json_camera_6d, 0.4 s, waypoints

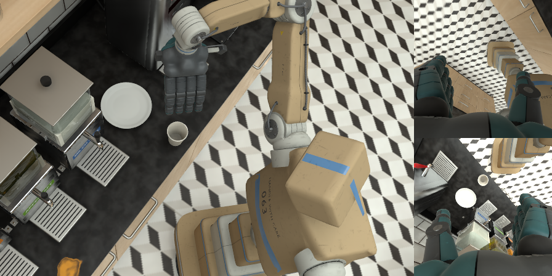R -82 -175 1402, -16 36 92, 18 93 -33, 156, tips 0 -96 181, 43 93 184, 14 93 184, -14 93 184, -43 93 184. L 99 530 1165, -16 34 93, -18 -93 32, 156, tips 0 97 180, 43 -93 183, 14 -93 183, -14 -93 183, -43 -93 183. Camera 1769, 16 -34 -93
{"right": {"position": [-0.082, -0.175, 1.402], "rotation": [0.970, -0.114, 0.215, 0.182, 0.925, -0.333], "gripper": 0.156, "thumb": [0.000, -0.096, 0.181], "index": [0.043, 0.093, 0.184], "middle": [0.014, 0.093, 0.184], "ring": [-0.014, 0.093, 0.184], "little": [-0.043, 0.093, 0.184]}, "left": {"position": [0.099, 0.530, 1.165], "rotation": [-0.972, 0.116, -0.206, -0.178, -0.932, 0.317], "gripper": 0.156, "thumb": [0.000, 0.097, 0.180], "index": [0.043, -0.093, 0.183], "middle": [0.014, -0.093, 0.183], "ring": [-0.014, -0.093, 0.183], "little": [-0.043, -0.093, 0.183]}}

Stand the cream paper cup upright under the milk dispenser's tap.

{"right": {"position": [-0.170, -0.073, 1.466], "rotation": [0.947, 0.010, 0.321, 0.209, 0.740, -0.639], "gripper": 0.156, "thumb": [0.000, -0.096, 0.181], "index": [0.043, 0.093, 0.184], "middle": [0.014, 0.093, 0.184], "ring": [-0.014, 0.093, 0.184], "little": [-0.043, 0.093, 0.184]}, "left": {"position": [0.098, 0.529, 1.165], "rotation": [-0.972, 0.116, -0.207, -0.178, -0.932, 0.316], "gripper": 0.156, "thumb": [0.000, 0.097, 0.180], "index": [0.043, -0.093, 0.183], "middle": [0.014, -0.093, 0.183], "ring": [-0.014, -0.093, 0.183], "little": [-0.043, -0.093, 0.183]}}
